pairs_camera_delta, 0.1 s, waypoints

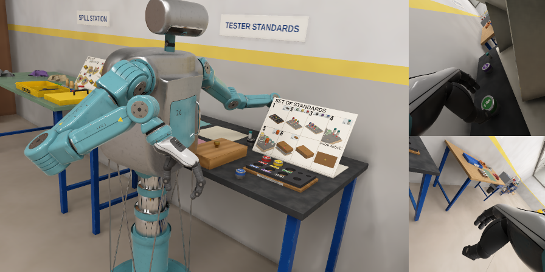R -57 134 812, -8 95 30, 94 17 -29, 56, tips 15 11 125, 21 82 125, 4 82 125. L 486 -5 1761, 10 97 23, -93 1 37, 55, tips 15 -11 124, 21 -82 125, 4 -82 125. Base. Camera 548, 8 -95 -30

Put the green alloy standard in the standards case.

R: position x=+0 y=-1 z=+0 rotation rx=+0.0 ry=-0.4 rz=-0.3 grip=+1 thumb thumb_x=+0 thumb_y=-1 thumb_z=+0 index index_x=+0 index_y=+0 index_z=+0 middle middle_x=+0 middle_y=+0 middle_z=+0 | L: position x=+0 y=+6 z=+0 grip=+1 thumb thumb_x=+0 thumb_y=+0 thumb_z=+0 index index_x=+0 index_y=+2 index_z=+0 middle middle_x=+0 middle_y=+1 middle_z=+0 | base forward=+0 left=+0 turn_left=+0.0
